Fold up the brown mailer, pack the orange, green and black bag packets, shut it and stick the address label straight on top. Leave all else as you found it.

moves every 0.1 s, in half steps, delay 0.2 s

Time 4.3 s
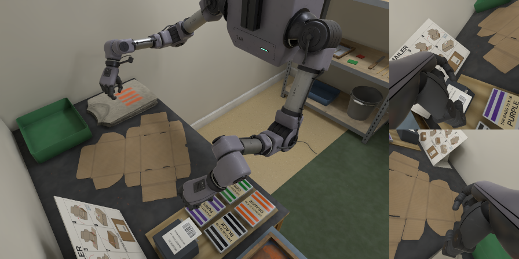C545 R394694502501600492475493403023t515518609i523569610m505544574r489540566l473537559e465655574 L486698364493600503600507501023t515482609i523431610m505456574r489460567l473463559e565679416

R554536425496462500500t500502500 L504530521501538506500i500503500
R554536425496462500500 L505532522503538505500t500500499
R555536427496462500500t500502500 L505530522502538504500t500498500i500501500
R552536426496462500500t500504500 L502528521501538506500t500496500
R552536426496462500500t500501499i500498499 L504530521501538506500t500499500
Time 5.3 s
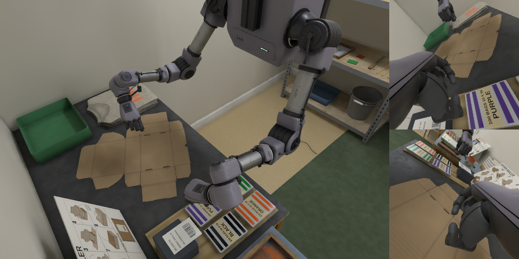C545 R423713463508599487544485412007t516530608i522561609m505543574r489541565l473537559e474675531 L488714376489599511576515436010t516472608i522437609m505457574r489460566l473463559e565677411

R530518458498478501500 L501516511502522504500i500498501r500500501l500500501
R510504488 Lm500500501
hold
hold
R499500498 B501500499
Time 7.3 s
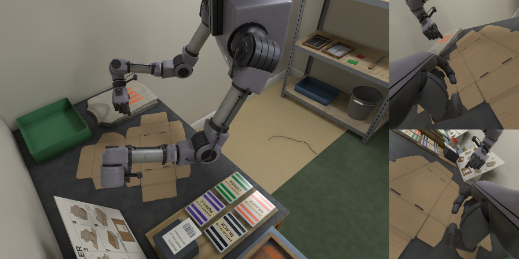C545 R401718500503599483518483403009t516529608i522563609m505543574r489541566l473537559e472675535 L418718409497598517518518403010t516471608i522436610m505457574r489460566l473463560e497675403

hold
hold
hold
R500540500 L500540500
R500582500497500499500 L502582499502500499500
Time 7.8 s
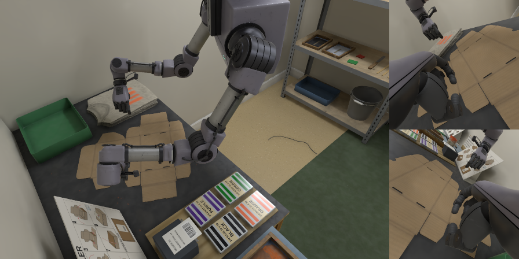C545 R401718503503599483516483403009t516529608i522563609m505543574r489541566l473537559e472675536 L416718412497598517516518403010t516471608i522436610m505457574r489460566l473463560e494675403

R503602501 L504602500
R500594500498500501500 L500594500501500502500
R500572500498500501500 L497570499501500502500
R500546500 L499546498
R500532500 L500532500
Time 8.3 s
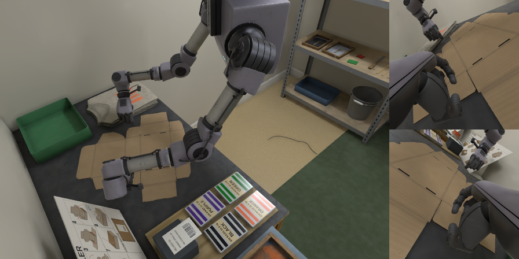C545 R401739503504598481516481403009t516529608i522563609m505543574r489541566l473537559e469673534 L416739412497598519515519403010t516471608i522436610m505457574r489460566l473463560e490673404

R501524497 L501526502
R503514492 L499514507
R500504487 L497504513
R503502485 L499502516t500500501
R503500485 L499500516
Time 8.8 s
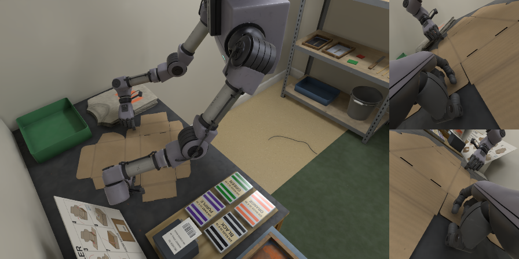C545 R401745502503598481516481403009t516529608i522563609m505543574r489541566l473537559e465671532 L415745412497598519515519403009t516471608i522436610m505457574r489460566l473463560e486671404

R503494489t499500501 L500494513
R504486494 L502486508
R504478494 L501478506t500498500
R502474490t500503500 L500474509503500501500t500497500
R500470487493500499500t501504499 L497470513507500501500t500496499
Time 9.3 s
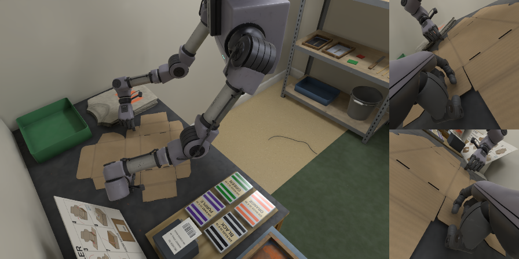C545 R402744500503598481516481403012t515526609i522563609m505543574r489541566l473537559e467672531 L415744415497598518516519403012t515473609i522436610m505457574r489460566l473463560e487672406

R503468483488500499500t501505499 L496468518510500502500t500494498
R504466478485500497500t501507498 L496466522514500502500
R506464472482500496500t501508497 L497464529519500502500t501491497
R507466465479500497500t501510497 L496466536521502503500t501490497
R507472461479498497500 L496472540521502503500t501490498
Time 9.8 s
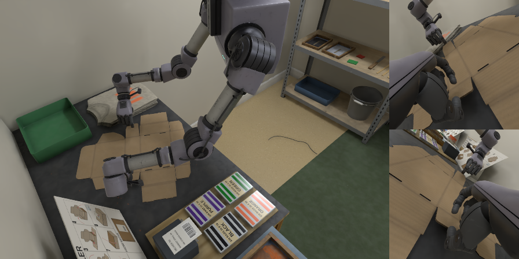C545 R402735497504597474515474405014t515524610i522563609m505543574r489541566l473537559e470674532 L414735418495597525516526405014t515476610i522436610m505457574r489460566l473463560e490674406

R509480457482498496500t501508499 L497480547519500502500t501492499
R510486454489500497500t500504501 L497486547513500500500t500496500
R510490454492500497500 L499490547509500500500t500500501
R510498454492500497500t499498502 L498496548507500501500t500503503
R510508454493500499500t500496502 L497508547507500501500t500504503
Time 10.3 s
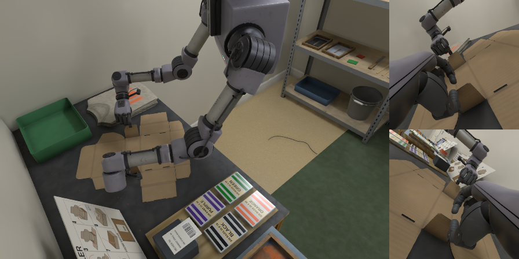C545 R403728487506592462515462409003t516535606i522563609m505543574r489541566l473537559e471675531 L413728427494592538515539409003t516464605i522436610m505457574r489460566l473463560e491675407

R509518460493500499500t500495503 L494518541507500501500t500505504
R509526460493500499500t500494503 L495524539507500501500t499505503
R505526461t500496502 L495526539t499504502
R504528464498500501500t500497501 L495528534503500501500t499503501
R505532466t499498500 L495532534t500503500
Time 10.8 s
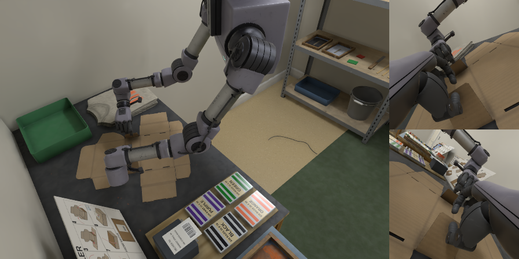C545 R406732475507589456514455412007t516531609i522563609m505543574r489541566l473537559e471674524 L411732440493589544514545412008t516469609i522436610m505457574r489460566l473463560e489674413

R504534473t499498500 L494534528
R504534478 L497536524t500501499
R501532484 L497532515
R500526491 L499524507
R501516497t500501500 L500516504
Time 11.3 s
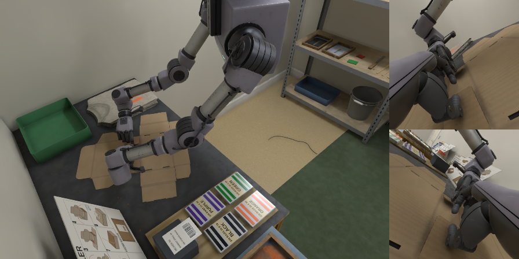C545 R407740467507589455514455412010t515528609i522563609m505543574r489541566l473537559e467671519 L410740448493589545514546412011t515472609i522436610m505457574r489460566l473463560e483671417

Lt498500500
Rt497500500 Lt496500501
R509510495495500498500t496499500 L507510505t496501501
R509494495492498497500 L507496505507502501500t495501501
R508478498489498497500t495499501 L507478505510502502500t495502501
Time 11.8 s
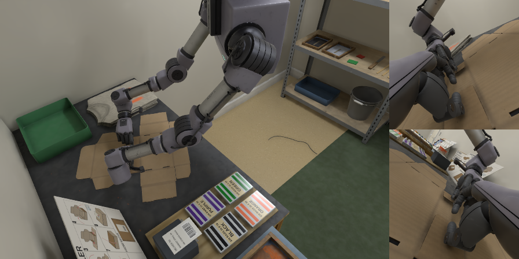C545 R406741467506590458514457411008t518530608i522563609m505543574r489541566l473537559e466670518 L409741447493590543515543411009t518470608i522436610m505457574r489460566l473463560e481669417

R503462501488498499500t497499501 L505462502513502503500t496501501
R502452508491500500500 L504452494
R509440522 L514440479
R518430540499500498500t502501500 L527428466t502499500
R532432558506500499500 L549434455496500497500
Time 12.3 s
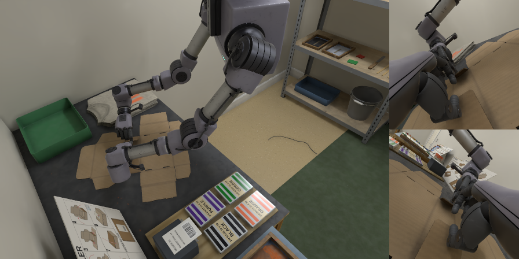C545 R407733468507588452514452414010t513528609i522563609m505543574r489541566l473537559e470673520 L410733447492588547514548413010t513472609i522436610m505457574r489460566l473463560e486673417

R545444567512498501500 L564446449490500498500
R561466575514498502500 L578466447485500497500t501500500
R570486576516500501500 L588484448482500496500
R574496575518500500500 L592494451482500496500
R573498573519500502500 L594498450482502496500
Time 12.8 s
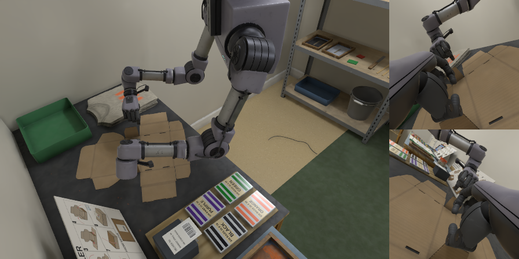C545 R418719484506591460515460410009t515529609i522563609m505543574r489541566l473537559e486682530 L425719434493592540515540410010t515471609i522436610m505457574r489460566l473463560e505682412

R575500572517500503500 L594502452482502496500
R579508567516498501500 L594510459485500497500
R584522558513498500500 L597522471487500497500
R585534544512500501500 L596532482490500498500
R588540536509500500500 L594540490492500497500
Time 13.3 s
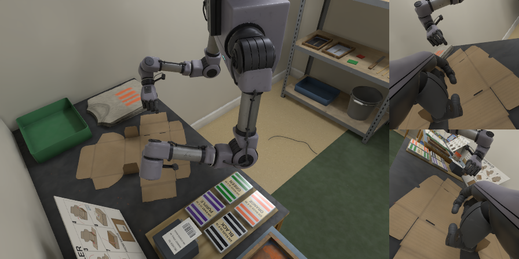C545 R437720504504597475515475404009t515529609i522563609m505543574r489541566l473537559e506685547 L450720422495597525516525405010t515471609i522436610m505457574r489460566l473463560e529685403

R583542530507500501500 L587542494492500497500
R552528518 L555528499
L520510499
R496500500
hold
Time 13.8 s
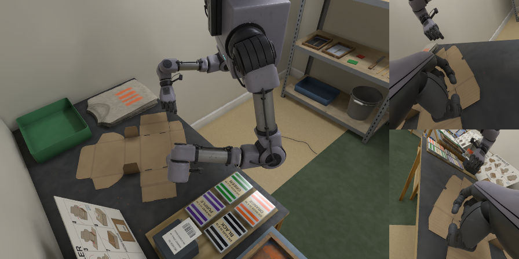C545 R456729512503598481515481403009t515529609i522563609m505543574r489541566l473537559e526682556 L471728420497598519516519403010t515471609i522436610m505457574r489460566l473463560e551682400

hold
hold
L500500500
L501502502
R502500499
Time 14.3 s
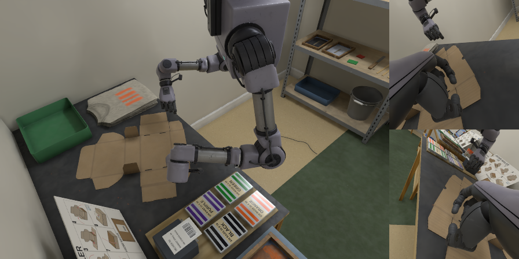C545 R455729512503598481515481403009t515529609i522563609m505543574r489541566l473537559e526682556 L470728420497598519516519403010t515471609i522436610m505457574r489460566l473463560e551682400

hold
hold
hold
R500542500 L499540498
R498578501 L499578498
R499576498 L500576500
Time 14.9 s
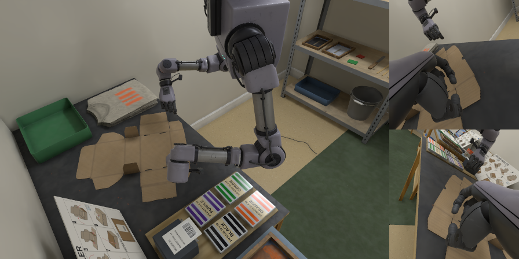C545 R456728512503598481515481403009t515529609i522563609m505543574r489541566l473537559e526682556 L470729420497598519516519403010t515471609i522436610m505457574r489460566l473463560e551682401

R499548498 L498548501
R500534500 L500532500
R502526499 L501526502
R501514493 L499516507
R502504486 L497506513
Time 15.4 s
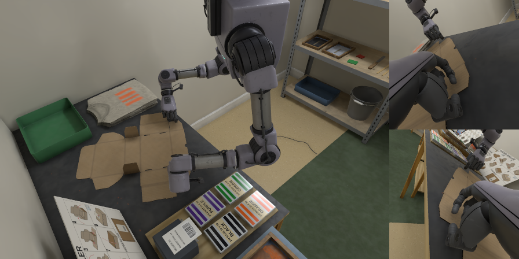C545 R455744512503598481515480403009t515529609i522563609m505543574r489541566l473537559e525684550 L470744420497598519516519403010t515471609i522436610m505457574r489460566l473463560e548684405

R503504483 L499504516
R503502485t500499500 L500502518t500501501
R504494491 L500494513
R504486494 L502488508
R502480495t501502500 L499480507
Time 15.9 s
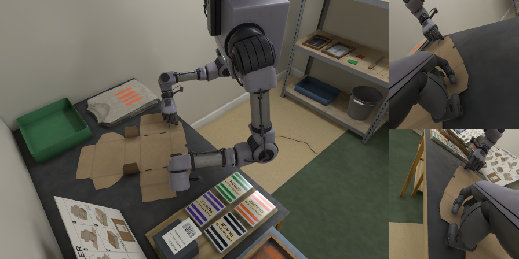C545 R455745509503598481515481403009t515529608i522563609m505543574r489541566l473537559e525685547 L469745423497598518516519403010t515472608i522436610m505457574r489460566l473463560e547685409

R500474491t501503500 L497474508503500501500t501496499
R503470487495500498500 L497470513507500501500
R503468483490500498500t501505498 L499468516512500501500t501494498
R504466478485498497500t501507498 L498466523514500502500t501492498
R506466472480500497500t500509497 L497466529519500502500t501491497
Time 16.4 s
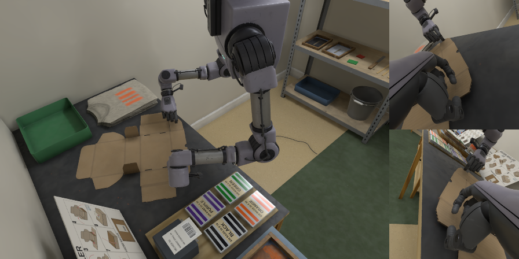C545 R456741508503598481515481403013t515525610i522563609m505543574r489541566l473537559e526685547 L469741424496598519516520403014t515475610i522436610m505457574r489460566l473463560e548685409

R507468465478500496500t500510497 L496466536521500503500t501489497
R508472462478500496500t500510497 L496472540521502503500t501489497
R508480458483500497500t501510498 L496480545519500502500t501489498
R509486455487500497500t500505500 L497486547514500502500
R510490454492500497500 L497490547509500500500t500499501
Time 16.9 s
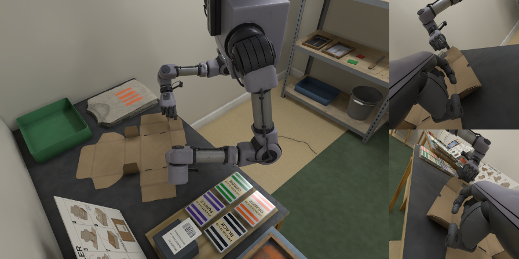C545 R457730501505594466515465407007t516531606i522563609m505543574r489541566l473537559e526684550 L468730431494594534515534407008t516469606i522436610m505457574r489460566l473463560e549684406

R510496454492500497500t500498503 L497496547507500501500t500502502
R509506455493500499500t499496504 L494506546507500501500t500504503
R509516460493500499500t499495504 L496516540507500501500t499505504
R507524461495500498500t499494503 L495524539t499506504
R506526463496500500500t500495502 L494528537504500500500t499505502
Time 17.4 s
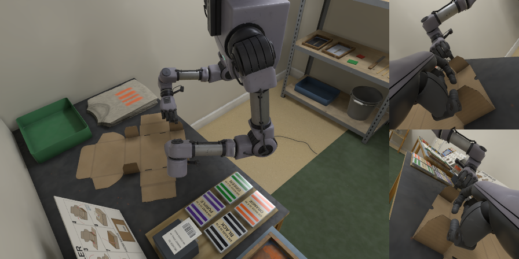C545 R459728490507591459514458410002t516536605i522563609m505543574r489541566l473537559e528686539 L467728442493591541514542410002t516464605i522436610m505457574r489460566l473463560e548686417

R504530464 L494530537t500504501
R505532466t500497501 L495530534
R503534471t500498500 L497534529t500502500
R503536479 L496536522
R502532486t500500499 L497530515
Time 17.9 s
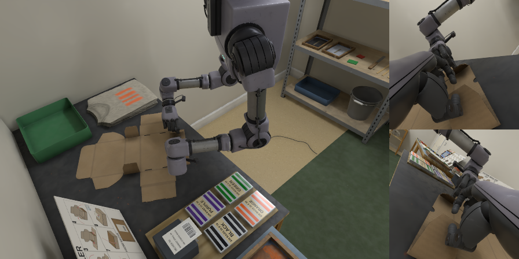C545 R461736479507589455514455412010t515528610i522563609m505543574r489541566l473537559e528686528 L465736453493589545514545412010t515472609i522436610m505457574r489460566l473463560e544686428

R503524492t500501499 L500524509
R503516496 L502518504t499499500
Lt499499500
Rt499501500
R504510495 L503512505
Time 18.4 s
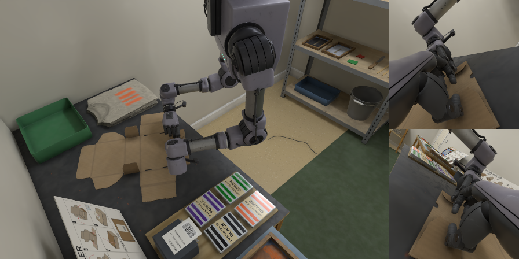C545 R461741476506590457514456411010t516529608i522563609m505543574r489541566l473537559e527685524 L464741456493590543514544411010t516471608i522436610m505457574r489460566l473463560e542686431

R503494496492498497500 L503496505510502502500
R503476496489498497500t499500501 L502476504t498501501
R498460501490500498500 L500460500510500502500
R496450509493500499500t500500501 L498450492509500500500t499499500
R483434524 L490436471504500500500t500499500
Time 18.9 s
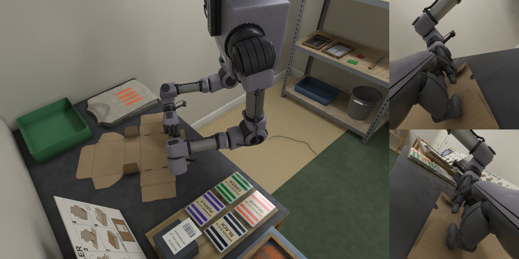C545 R461739475507589455514454412009t515529608i522563609m505543574r489541566l473537559e527686524 L464739456492589545514546412010t515472609i522436610m505457574r489460566l473463560e543686431

R467424541502500499500 L481422449498500501500t501499500
R454432559509500500500t500500499 L474432430491500500500
R445450573514500502500 L470452414485500497500
R440472585521500503500 L468472402479500495500
R438490585524500503500 L467488400476500497500
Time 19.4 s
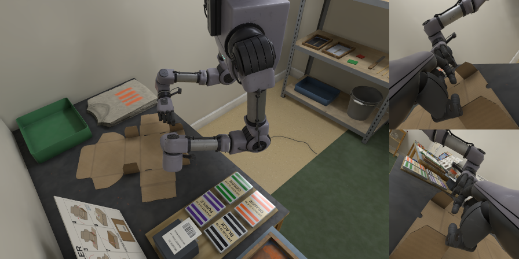C545 R455723484507589455514454412009t515529609i522563609m505543574r489541566l473537559e524686534 L461723447492589545514546412009t515471609i522436610m505457574r489460566l473463560e543686420

R441502586524500503500 L468500397476500497500
R442510588524500503500 L469510399478500496500
R440522589520500503500 L467522400480500497500
R441532586517500503500 L468534402483500497500
R443540585515500503500 L470542401484500499500
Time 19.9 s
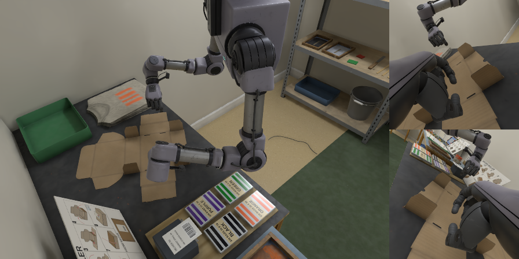C545 R439720507504597474515474405009t515529608i522563609m505543574r489541566l473537559e509684553 L453720419496596526516526405009t515470609i522436610m505457574r489460566l473463560e534684397

R449540576513500503500 L472540411487500500500
R466528549508500503500 L484526443491500500500
R489510517 L494510480
R503502501503500501500
hold
